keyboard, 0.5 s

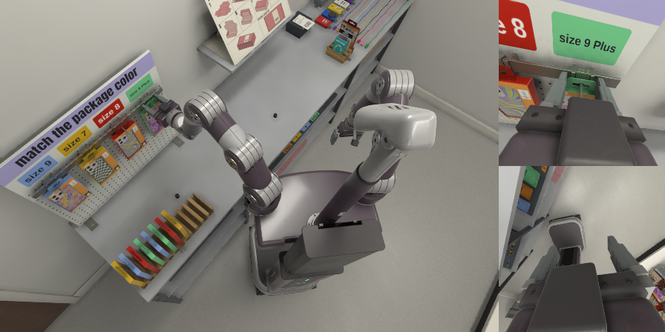R 448 1220 689, 0 100 0, 99 0 11, 94. L -360 1034 741, -76 17 62, 63 -1 77, 55. Base. Camera 1435, 2 91 42, 100 -2 0

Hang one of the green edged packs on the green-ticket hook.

L> z14
